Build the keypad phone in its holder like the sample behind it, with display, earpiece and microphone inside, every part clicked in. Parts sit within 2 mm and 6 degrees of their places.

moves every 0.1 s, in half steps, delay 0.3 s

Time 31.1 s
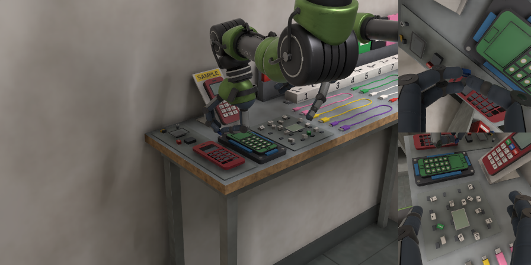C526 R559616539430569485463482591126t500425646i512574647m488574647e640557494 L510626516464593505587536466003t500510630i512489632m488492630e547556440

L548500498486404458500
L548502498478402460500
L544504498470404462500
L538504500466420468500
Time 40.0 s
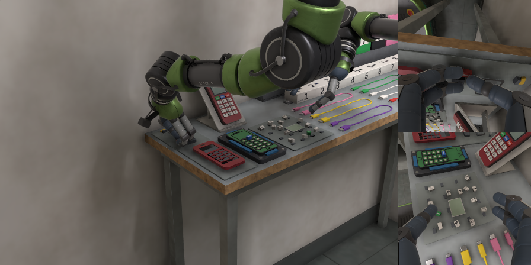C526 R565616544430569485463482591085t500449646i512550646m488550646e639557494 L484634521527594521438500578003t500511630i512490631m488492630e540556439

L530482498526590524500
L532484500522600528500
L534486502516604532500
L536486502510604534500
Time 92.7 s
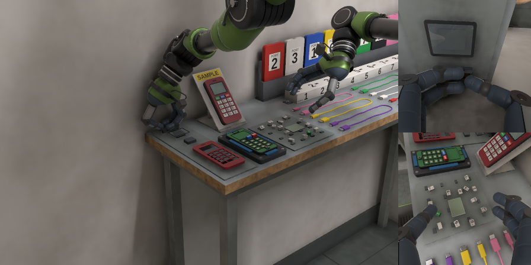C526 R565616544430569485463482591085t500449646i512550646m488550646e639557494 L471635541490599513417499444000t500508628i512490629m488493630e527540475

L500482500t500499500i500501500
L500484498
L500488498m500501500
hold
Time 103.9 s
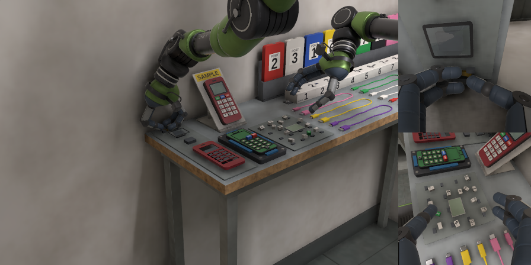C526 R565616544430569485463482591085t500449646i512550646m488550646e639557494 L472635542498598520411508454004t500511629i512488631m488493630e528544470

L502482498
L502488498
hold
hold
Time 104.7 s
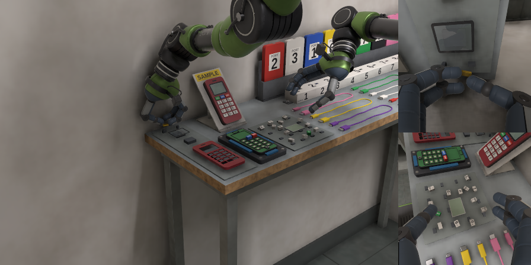C526 R565616544430569485463482591085t500449646i512550646m488550646e640557494 L473631542498598520411508454004t500511629i512488631m488493630e529545468

L544486448504516508500
L548490444504516510500
L550496442506518510500
L550502442506518510500
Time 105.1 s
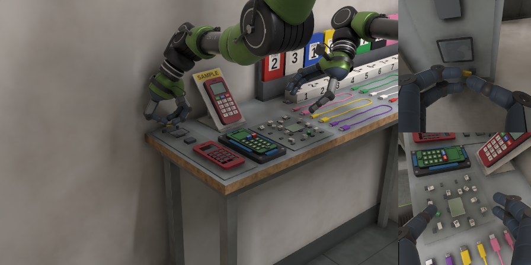C526 R565616544430569485463482591085t500449646i512550646m488550646e640557494 L477629536497598521408506461004t500511629i512488631m488493630e536551457

L548508444506518508500
L538510454504514506500
L526510466504510504500
L516506480502506504500
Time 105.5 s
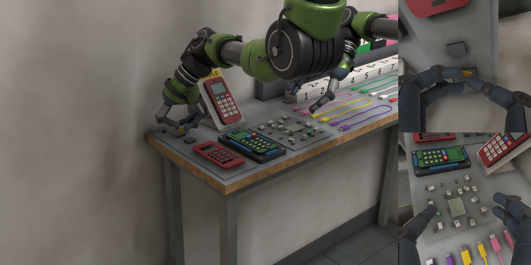C526 R565616544430569485463482591085t500449646i512550646m488550646e639557494 L485629527494597525405501470004t500511629i512488631m488493630e543555446

hold
hold
hold
L500506500504500500500
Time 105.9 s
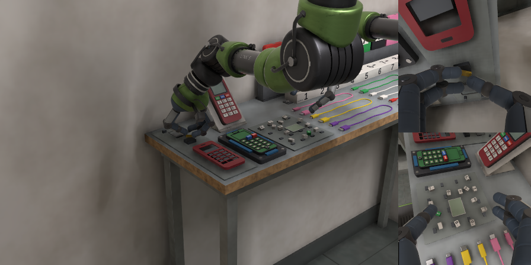C526 R565616544430569485463482591085t500449646i512550646m488550646e639557495 L489631522492596527403499475004t500511629i512488631m488493630e548557436

L500510500506498502500
L500512500
L500510500
L500506500502500502500
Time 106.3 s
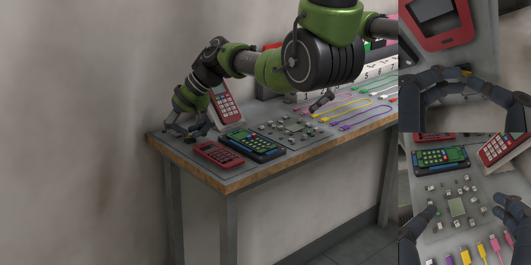C526 R565616544430569485463482591085t500449646i512550646m488550646e639557495 L489631522492596528403499476004t500511629i512488631m488493630e548557436

Lt500499500
Li500501500
Lt500501500i500499500m500499500
Lt500502500i500497500m500497500
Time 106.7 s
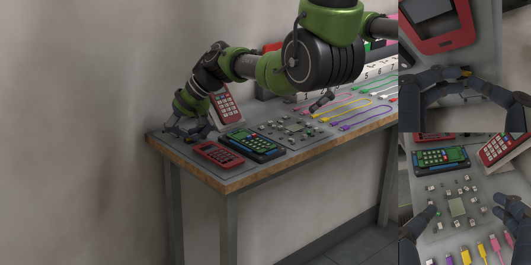C526 R565616544430569485463482591085t500449646i512550646m488550646e639557494 L489633522491595529403498475004t500511629i512488631m488493630e548557436

Lt500504500i500496500m500496500
Lt500506500i500496500m500492501
Lm500493501
hold
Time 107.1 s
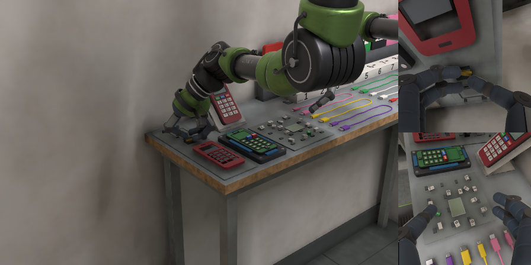C526 R565616544430569485463482591085t500449646i512550646m488550646e639557494 L489633522491595530403498475007t500513629i512486631m488491630e548557435

hold
L500496498508500500500
L500496496518502500500m500499500
L500496494532502500500
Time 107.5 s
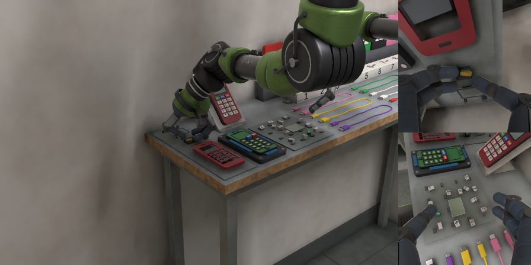C526 R565616544430569485463482591085t500449646i512550646m488550646e639557494 L489633522491595530403498475017t500518629i512483631m488484631e548557435

L500498492546502498500
L500498490554502498500
L502498490554502498500
L502496492546502500500
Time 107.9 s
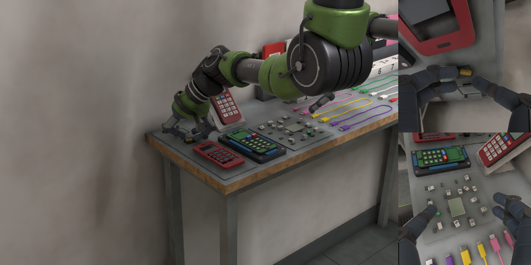C526 R565616544430569485463482591085t500449646i512550646m488550646e639557494 L489633522491591541403501476018t500518629i512483631m488483631e550557432

L502498496534502500500
L502498496520502500500
hold
L502500498504500500500
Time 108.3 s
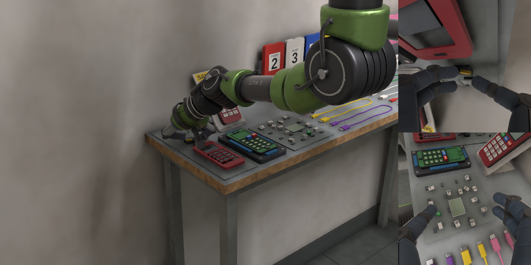C526 R565616543430569485463482591085t500449646i512550646m488550646e639557495 L489632522493575566403509479018t500518629i512483631m488483631e555557423

hold
hold
hold
L500500500498496500500
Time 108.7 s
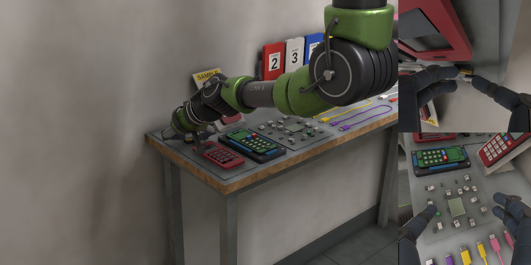C526 R565616544430569485463482591085t500449646i512550646m488550646e639557495 L489632522493570571403511480018t500518629i512483631m488483631e556557421

L500502500496494500500
hold
L502502500
hold
hold
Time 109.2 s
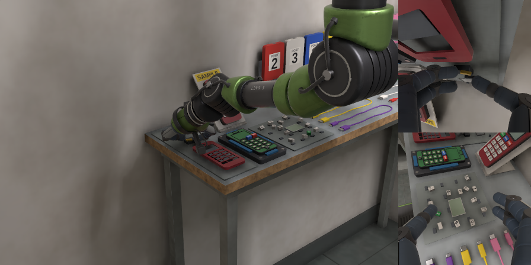C526 R565616544430569485463482591085t500449646i512550646m488550646e639557495 L489632522492571570403511478018t500518629i512483631m488483631e556557421

hold
L500498498t500496500i500505499m500504500
Lt500495500m500505500
Lt500495500i500505500m500505500
Lt500495500i500505500m500505500
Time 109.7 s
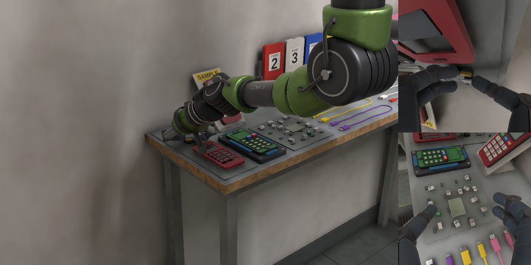C526 R565616544430569485463482591085t500449646i512550646m488550646e639557495 L489633522491571570403510477018t500518629i512483631m488483631e556557422

Lt500495500i500505500m500505500
Lt500495500i500502500m500505500
Lt500500499i500501499m500505500
Lt500498498i500503498m500500499
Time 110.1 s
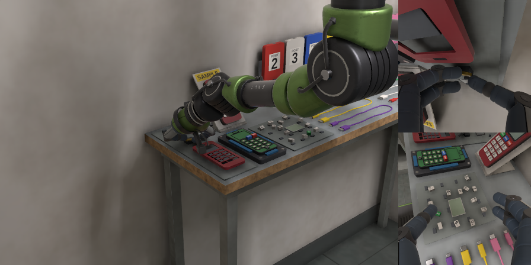C526 R565616544430569485463482591085t500449646i512550646m488550646e639557495 L489633522491571570403510477006t500512630i512489631m488489631e556557422

Lt500497498i500504498m500500499
hold
hold
L502496498
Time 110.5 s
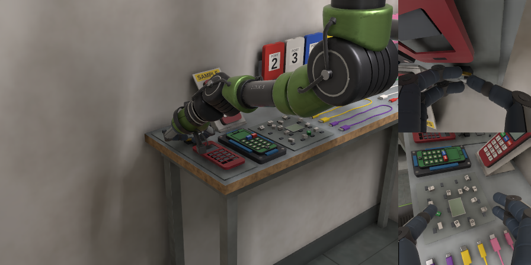C526 R565616544430569485463482591085t500449646i512550646m488550646e639557495 L489633522491571570403510477004t500512630i512488631m488493631e556557422

L502494500
L500490500
L500490498
L500490498
L502490498
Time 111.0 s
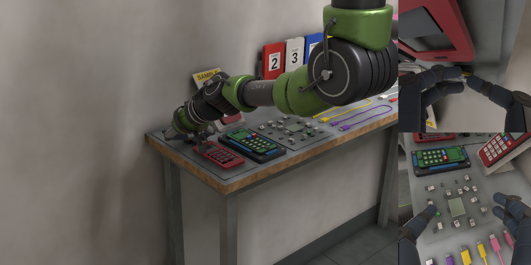C526 R565616544430569485463482591085t500449646i512550646m488550646e639557495 L489632522491571570403510477004t500511630i512488632m488493630e556557421

hold
hold
hold
hold
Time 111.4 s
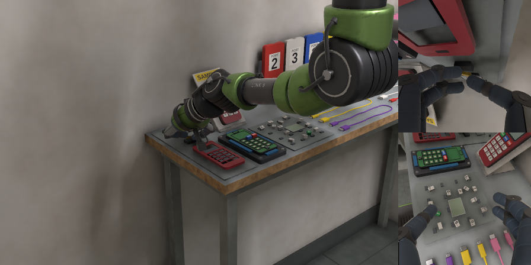C526 R565616544430569485463482591085t500449646i512550646m488550646e639557495 L489631522491571570403510477004t500511630i512488632m488493630e556557421

L500496500486508500500
L500496504468520500500
L502494508448532504500
L504496510434542508500
L506496512422548514500
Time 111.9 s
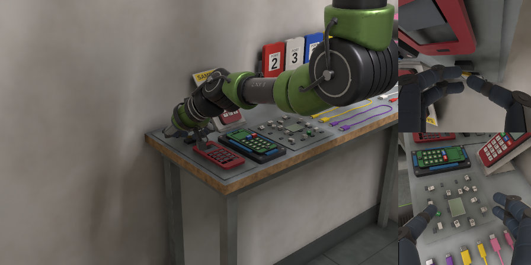C526 R565616544430569485463482591085t500449646i512550646m488550646e639557495 L489630522493574567403509479004t500511630i512488632m488493630e555557422

L506496512418552518500
L508498510416552526500
L508500508420554532500
L510502508424552538500
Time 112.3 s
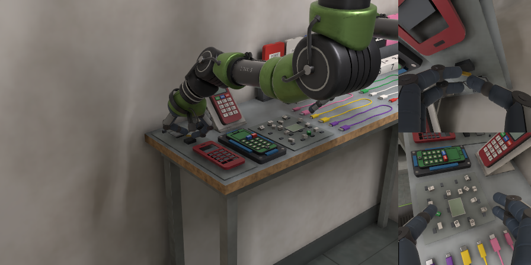C526 R565616544430570485463482591085t500449646i512550646m488550646e639557495 L490630523500592539400501498004t500511630i512488632m488493630e550557430

L508504506432548542500
L508504504444542540500
L506504502458534534500
L504502502472524524500
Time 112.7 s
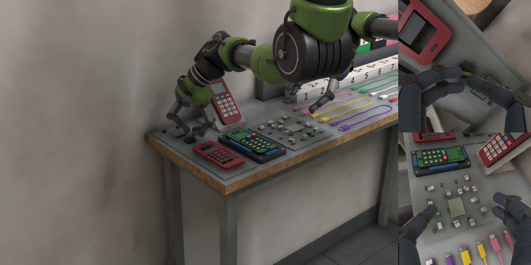C526 R565616544430570485463482591085t500449646i512550646m488550646e639557494 L491631524488599492406491532004t500511630i512488632m488493630e545555445

L502502500482516516500
L502500500490508510500
L502500498496504504500
hold
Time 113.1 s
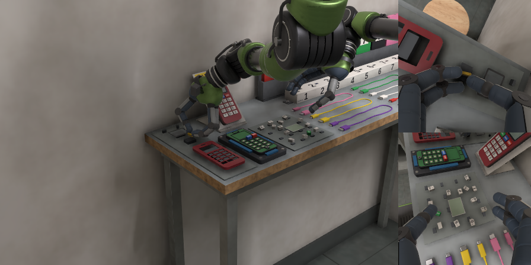C526 R565616544430569485463482591085t500449646i512550646m488550646e639557494 L491632524463588470418485555004t500511630i512488632m488493630e546553453

hold
hold
hold
L500504498
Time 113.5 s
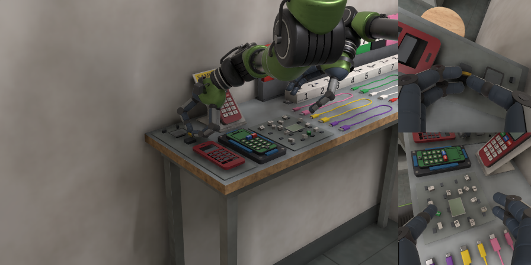C526 R565616544430569485463482591085t500449646i512550646m488550646e639557494 L491632524459585467421484559004t500511630i512488632m488493630e546553454

L500508498
L500508498
L502506498
L502504496
Lt500499499
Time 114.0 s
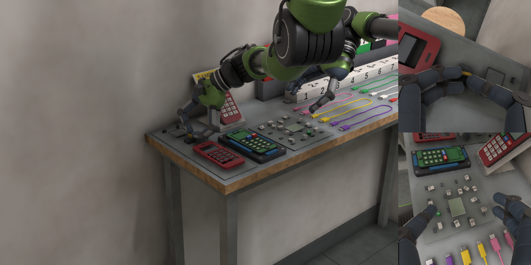C526 R565616544430569485463482591085t500449646i512550646m488550646e639557494 L491633524459585467421484559004t500511630i512488632m488493630e546553455

L500500498t500499500i500501499
Lt500501500i500499500m500499500
Lt500502500i500497500m500497500
Lt500504500i500496500m500496500
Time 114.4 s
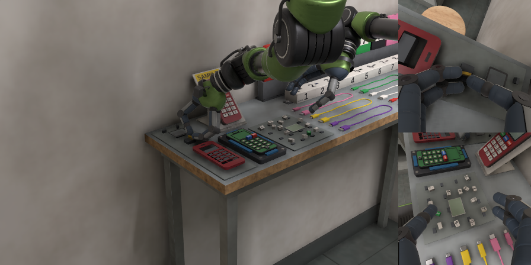C526 R565616544430569485463482591085t500449646i512550646m488550646e639557494 L491634524459585467421484559004t500512630i512488632m488493630e546553455

Lt500506500i500495500m500492501
Li500497499
Lm500495500
Lm500497500
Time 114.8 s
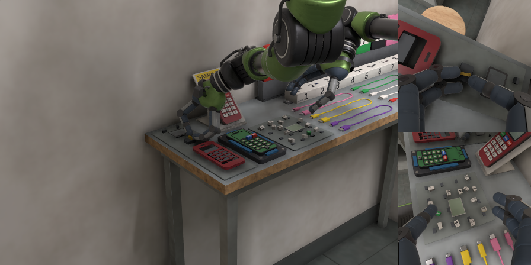C526 R565616544430569485463482591085t500449646i512550646m488550646e639557494 L491634524459585467421484559010t500514630i512485632m488490630e546553455

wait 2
L500494498
L500488498502500496500t500503500i500497500m500497500
L500484496518500480500
L498484494534500462500
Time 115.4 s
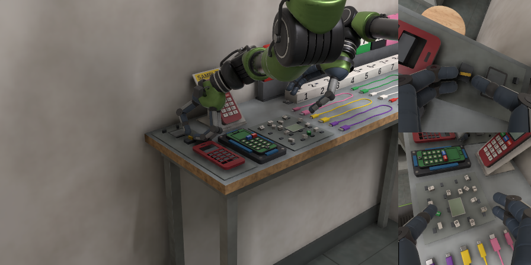C526 R565616544430569485463482591085t500449646i512550646m488550646e639557494 L491634524459585467421484559018t500518630i512483631m488483631e546553455

L498484494542502456500
L498484496540502460500
L498488498528502474500
L498492500514500486500
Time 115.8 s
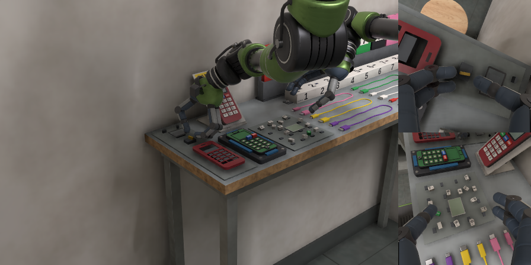C526 R565616544430569485463482591085t500449646i512550646m488550646e639557494 L491632524468591475419487557023t500521630i512480631m488481631e546554449

hold
hold
hold
L504498484496490478500
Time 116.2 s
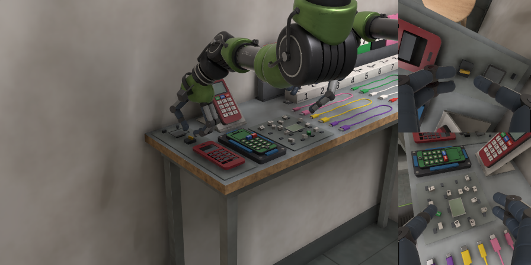C526 R565616543430569485463482591085t500449646i512550646m488550646e639557494 L491630524486599493418492556024t500521630i512480631m488480631e546556441

L506496472492478456500
L506500466490472442500
L506504468492474444500
L506510480494484460500
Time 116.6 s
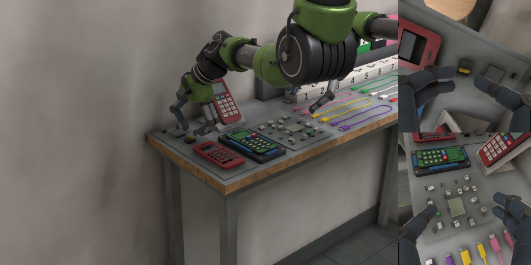C526 R565616544430569485463482591085t500449646i512550646m488550646e639557494 L492630524489599492417495555024t500521630i512480631m488480631e546556441

L506514490
L506510498
L506506498
L504500502
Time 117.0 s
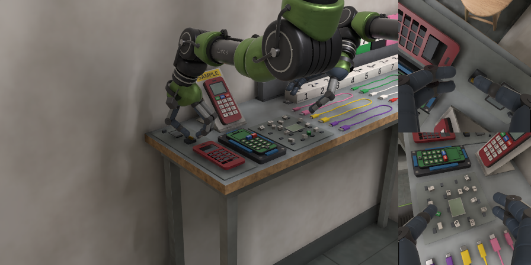C526 R565616544430570485463482591085t500449646i512550646m488550646e639557494 L493631518522597488413525542024t500521630i512480631m488480631e541555445

L504498504
L504498504
L506498504
L506496504
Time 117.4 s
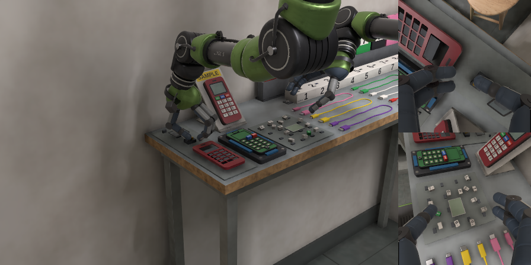C526 R565616544430569485463482591085t500449646i512550646m488550646e639557494 L494632518525596488413528541024t500521630i512480631m488480631e540555446

L506496504
L504496502
L502496500
L500492498
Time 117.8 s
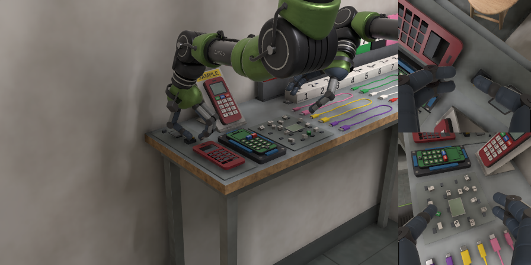C526 R565616544430569485463482591085t500449646i512550646m488550646e639557494 L495632519525596488413528541024t500521630i512480631m488480631e540554447

L498486498504500502500t500497500i500503500m500503500
L494486506520504512500t500494497i500504498m500503498
L492490518538510522500t500497500i500503500m500503500
L492496522544512528500t500494497i500504498m500504498
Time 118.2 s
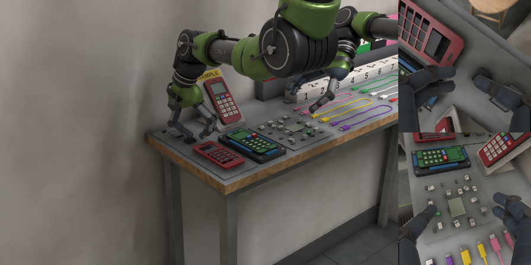C526 R565616544430569485463482591085t500449646i512550646m488550646e639557494 L495631520525596488413528541024t500521630i512480631m488480631e540555447

L492500522542512526500t500501501i500500501m500499501
L494500514528508518500m500500501
Li500499501
L500500502
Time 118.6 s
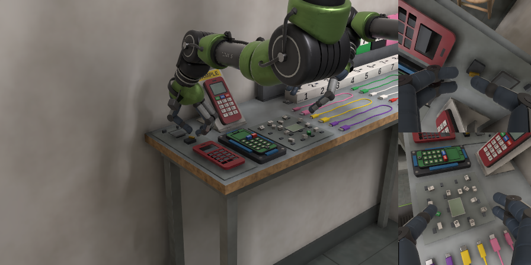C526 R565616544430569485463482591085t500449646i512550646m488550646e639557494 L493630523515599504413511548015t500516629i512484630m488484630e545556440

hold
hold
L500506500502480496500
L498512500502462492500
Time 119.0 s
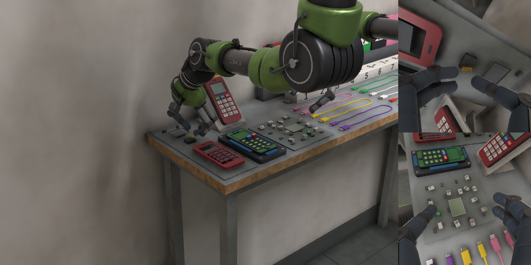C526 R565616544430569485463482591085t500449646i512550646m488550646e639557495 L492630525507599515414498552017t500518630i512484631m488484631e547557435

L496516502502460492500
L496514502500470494500
L498512500500484496500
L500506500t500496500i500504500m500504500
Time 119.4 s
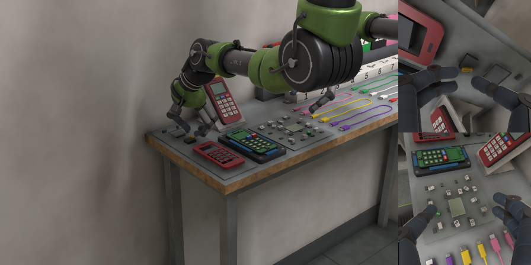C526 R565616544430569485463482591085t500449646i512550646m488550646e639557494 L492631525508598517410500543017t500518630i512484631m488484631e547557436

L500504498500498500500t500495500i500505500m500505500
Lt500495500i500505500m500505500
Lt500495500i500505500m500505500
Lt500495500i500505500m500505500
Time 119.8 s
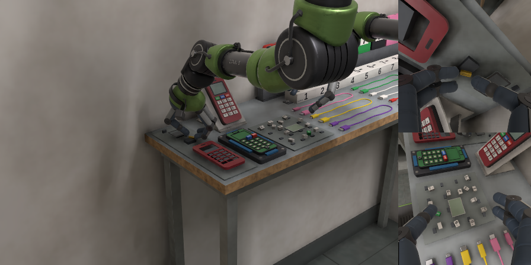C526 R565616544430569485463482591085t500449646i512550646m488550646e639557494 L492634526509598518405503531015t500517630i512484631m488484631e546556438

Lt500500499i500501500m500505500
Lt500501500m500505500
Lt500497499i500503498m500500499
Lt500497499m500499499
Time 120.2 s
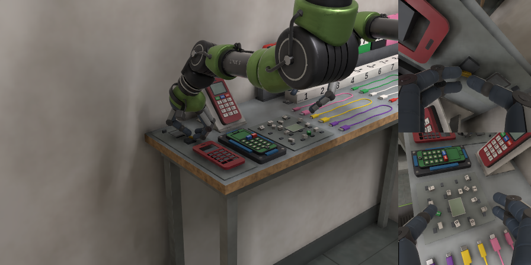C526 R565616544430569485463482591085t500449646i512550646m488550646e639557494 L492633526508598518405502530005t500511630i512487632m488491631e546556438

L500498500
hold
L502496498
L502494498i500504498
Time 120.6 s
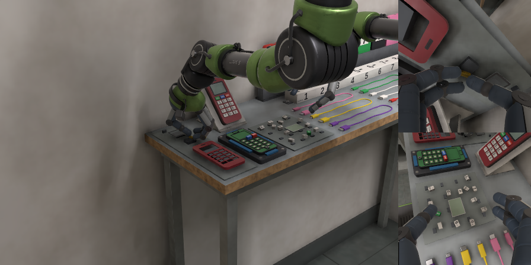C526 R565616544430569485463482591085t500449646i512550646m488550646e639557495 L492634526508598518405502530004t500511629i512487631m488493630e546556438

L502488498
L502486498502496500500
L506484498508476502500
L512486496516452506500
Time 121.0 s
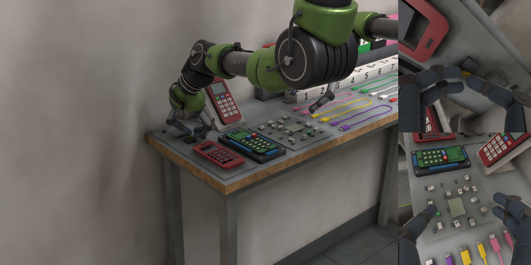C526 R565616544430569485463482591085t500449646i512550646m488550646e639557495 L492633526508598518405503530004t500511629i512487631m488493630e546556438

L518488496522424504500
L524488496524406502500
L524488498524396498500
L526488498524392496500
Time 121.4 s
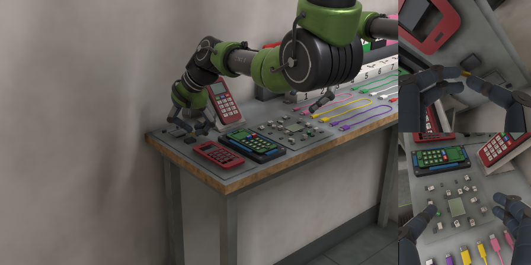C526 R565616544430569485463482591085t500449646i512550646m488550646e639557494 L493631526503597524401500513004t500511629i512487631m488493630e547557436

L526490500524392492500
L526492500522392488500
L526494500520392484500
L528494500518392482500
